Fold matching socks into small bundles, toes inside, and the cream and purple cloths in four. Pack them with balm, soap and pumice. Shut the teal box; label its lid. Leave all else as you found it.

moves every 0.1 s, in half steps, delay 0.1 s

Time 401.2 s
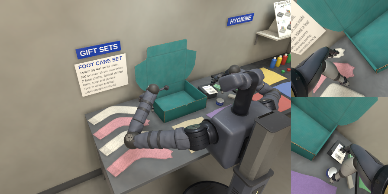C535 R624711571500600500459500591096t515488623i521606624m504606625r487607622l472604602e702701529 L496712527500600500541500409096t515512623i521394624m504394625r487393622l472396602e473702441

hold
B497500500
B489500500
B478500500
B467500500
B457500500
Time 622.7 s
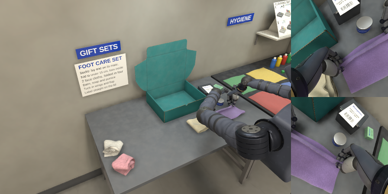C535 R654743559506594467453532582008t515538623i521560625m504561625r488560621l472562609e716679496 L609742535524594476539468414013t515467625i521439625m504439625r487439622l472437609e569676454

R497500501507500504500t500494500i500503500m500503500 L499500502508500502500t500502500m500497500r500497500
R497498501507500504500t500495500i500504500m500504500r500504500l501505500 L499500502508500502500t500504500i500496500m500496500r500496500l500496500
R497498501505500503500 L499500502507500504500m500497500l500497500
R500500500504500502500i500502500l500502500
hold
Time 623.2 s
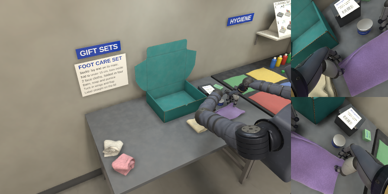C535 R654742560502596473452525584025t515527624i521566625m504567625r488567621l473570609e719680494 L609743535521596482539475412024t515473624i521433625m504434625r487433622l472431609e567677453

hold
hold
R498498504502500501500 L496500503502500501500
R497498505504500502500 L497498505504500502500
R496498507506502505500 L496498507507500504500
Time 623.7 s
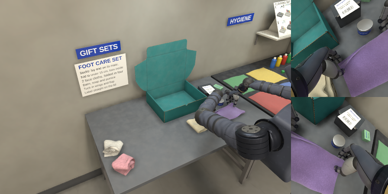C535 R654742560501597474452523584026t515526624i521567625m504567625r488567621l472570609e719680494 L608743536520597483540476411026t515474624i521433625m504433625r487432622l472430609e567677453

R496498509508502506500 L497496510509500504500
R496496509509502504500 L496496509512500503500
R496494509511502505500 L496494509512500503500
R497492505511504505500 L497494505509500504500
R497492501509504504500 L501490503509500504500
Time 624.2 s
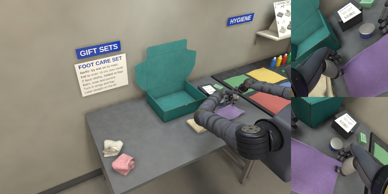C535 R652741563496598482453514587026t515526624i521567625m504567625r488567621l472570609e721680493 L607742539517598492540486410026t515474624i521433625m504433625r487432622l472430609e565677453

R501490498508506502500 L498488499509502504500
R502486496509508500500 L497486496506504505500
R500482496507508499500 L497484496505506504500
R500478496507508499500 L497480496505506504500
R503474495507510499500 L495474496505506504500
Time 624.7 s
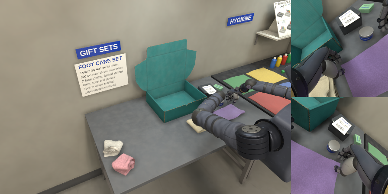C535 R652738563494599491459506591026t515526624i521567625m504567625r488567621l472570609e725680492 L607738539512599498538494408026t515474624i521433625m504433625r487432622l472430609e562676452

R502474492505510498500 L495472493505504503500
R503472490505508498500 L495472491505504503500e479482498
R504472491505506498500 L495474491503504504500e482480500
R504480491504506500500 L497478492501504503500e486490497
R504486493503504499500 L499486493502502501500e490496497
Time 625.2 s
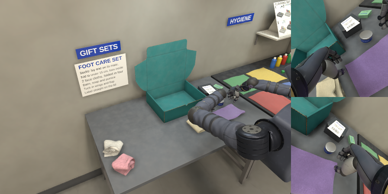C535 R653731561495600496465502594026t515526624i521567625m504567625r488567621l472570609e728678491 L605731537509600502534499406026t515474624i521433625m504433625r487432622l472430609e557672451

R502492496 L499492497
hold
R498500499500500500500
hold
R500500500t500496500i500505500m500504500r500505500l500504500 Lt500504500i500496500m500496500r500496500l500496500
R500500500500502500500t500495500m500505500l500505500 L495498496499502502500t500512500i500488500m500488500r500488500l500488500
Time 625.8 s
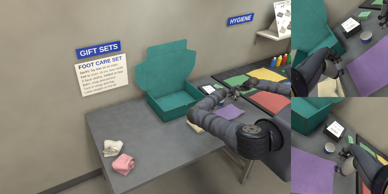C535 R653729560495600498467500594026t515526624i521567625m504567625r488568621l472570609e729677490 L605729536508600503533500406026t515474624i521433625m504433625r487432622l472430609e555671451

R501500498500506500500 L488494492t500520500i500480500m500482500r500480500l500480500
R501498498500508500500r500502500 L483492489t500525500i500476500m500480501r500481501l500480498
R501498498498510499500 L478490487t501525499i500476499m500475500r500477500l501482494
R503498499498512499500 L473486482499502502500t500520498i500484499m500478499r500483499l500486493
R503498499499514497500 L468484480498502504500m500486499r500488499
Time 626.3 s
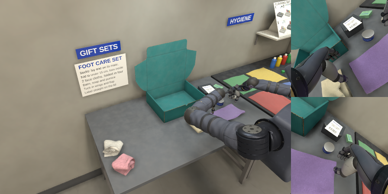C535 R654729560495600498473501596036t515521624i521572625m504572625r488573621l472575609e729678490 L602728534508600503533500405079t515501625i521405626m504408626r487408623l472406607e551671449

R504500497499516497500 L463484475498502504500t500505499i500495499r500493499l499494497
R504500497499518497500 L460482474l499495497
R502500496499520497500 L455480469499502502500
R502498496499522497500 L451482467498502504500r500499500e452482470
R504498495497522496500 L451484467498502504500e456480472
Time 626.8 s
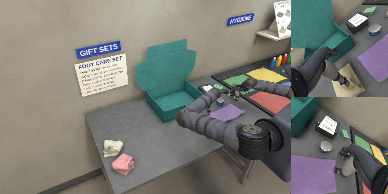C535 R655729559497600497491502600036t515521624i521572625m504572625r488573621l472575609e727679491 L590722526505600502530500405096t515513623i521394624m504394625r487394621l472398604e541669443

R504498495496522498500 L452482466498504504500
R504500497498522499500 L450482465498504504500
R504500497499522497500 L449484464498502504500
R504500495499522497500 L447486463498502504500
R504500495499522497500 L448488461498502504500
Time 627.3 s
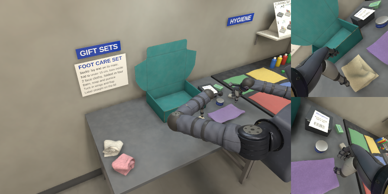C535 R656729558498600496513504599036t515521624i521572625m504572625r488573621l472575609e723680492 L575718516501600501528500404096t515513623i521394624m504394625r487393621l473399604e528664433

R504500495498526499500 L446488460499502502500e459482451
R505502494497530501500 L442488458e459478447
R506502492497532501500 L440488455
R506504492497532501500 L438490454498502499500
R507504495497532501500e483500507 L438490454
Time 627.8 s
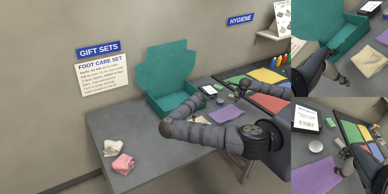C535 R657729557497600495536506593036t515521624i521572625m504572625r488573621l472575609e719682493 L561715506500600500527500404096t515513623i521394624m504394625r487393621l473399604e517660418

R506506492497532501500e486490511 L437490451500502500500
R506506492498532499500e488486512 L437490451
R508506493498532499500e486486511 L440492450
R505508494497532501500e486486511 L441492453
R505508494497532501500e486486511 L442492454498502499500
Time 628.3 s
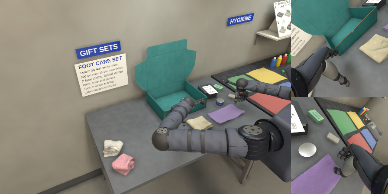C535 R659731555494600494563508577036t515521624i521572625m504572625r488573621l472575609e715680496 L544712492500600500525501403096t515513623i521394624m504394625r487393621l473399604e509656398

R504508495497532501500e484488510 L446492456
R504510497497530501500e484488510 L450492460500502500500
R502510496499522502500e488492507 L456494463
R502512496499516502500e491494505 L459496465
R501516498499510502500e494496504 L465496467
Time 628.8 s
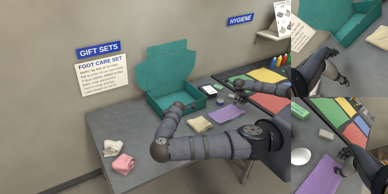C535 R660734553491599495583511555036t515521624i521572625m504572625r488573621l472575609e711677498 L528710479500600500524500403096t515513623i521394624m504394625r487393621l473399604e506652381

R501518498499508502500e494498504 L469496472
R501518498500508500500 L473496478
R500516500500506500500 L477498480
R500516500499504502500 L482500482
R502512501499504502500 L486498487
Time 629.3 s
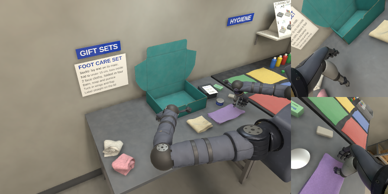C535 R660738553490599495587512548036t515521624i521572625m504572625r488573621l472575609e710677499 L520709472500600500524500403096t515513623i521394624m504394625r487393621l473399604e507650371

R502510501 L489498490
R500506500500502500500 L495498493
L497500496
hold
R500500500
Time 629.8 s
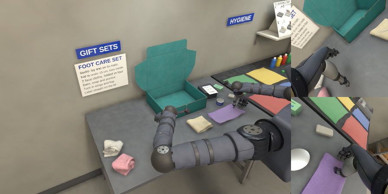C535 R660740553489599495588512546036t515521624i521572625m504572625r488573621l472575609e709678498 L518709470500600500524500403096t515513623i521394624m504394625r487393621l473399604e507650368

hold
R500502500
R501508498
R501516498501500498500
R500520500
R498520499501500498500
hold
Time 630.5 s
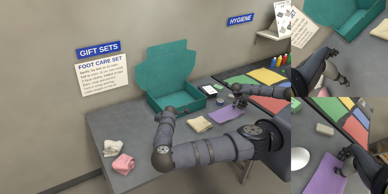C535 R660743553490599495588511546036t515521624i521572625m504572625r488573621l472575609e708679498 L518709470500600500524500403096t515513623i521394624m504394625r487393621l473399604e507650369

R501504498
hold
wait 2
R500502500
R500504500
R500506500
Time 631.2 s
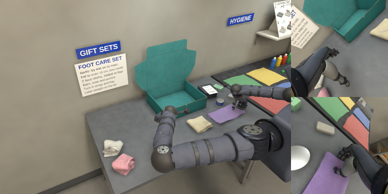C535 R660745553490599495588511546036t515521624i521572625m504572625r488573621l472575609e707679498 L518709470500600500524500403096t515513623i521394624m504394625r487393621l473399604e507650369

R500506500t500500501
hold
R498508499
hold
Rt500502499r500497500l500497500
Rt501508499i500497500m500498500r500494500l500494500
Rt501514497i500494499m500497499
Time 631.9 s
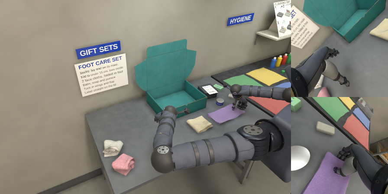C535 R660745553490599496588510546035t515522625i521572625m504572625r488572621l472574609e707680498 L518709470500600500524500403096t515513623i521394624m504394625r487393621l473399604e507650369

Rt502519495i500491498m500495498
Rt501518495i500491498m500495499r500497500l500498500
Ri500494499l500498500
R503506499t501506499m500497500r500497500l500497500
Rt500500501i500499500r500497500l501497500
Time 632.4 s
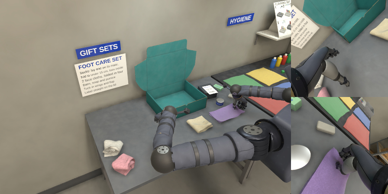C535 R660746553490599495588511547010t516540620i521563624m504566624r488566621l472568610e707680498 L518709470500600500524500403096t515513623i521394624m504394625r487393621l473399604e507650369

Rt500498502i500500501m500499501r500497500l501497500
R500508500t499496502r500497500l500497500
Rt499495502i500501501
Ri500501500r500497500l500498500
Rl500498500
Rt499494502i500501501r500500501l500501500
Rt499492502i500501501r500503500l500503500
Rt499491502r500504500l500504500
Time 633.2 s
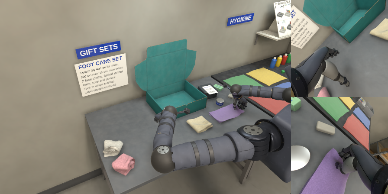C535 R660746553490599496588511546011t516538622i521563625m504564625r488561622l472563610e707680498 L518709470500600500524500403096t515513623i521394624m504394625r487393621l473399604e507650369

Rt499494502i500500501m500498501r500501500l500501500
Rt500502500i500498500m500499500r500496500l500496500
R499508497t501510497i500494498m500497499
Rt501516495i500491497m500496498r500496500l500496500
hold
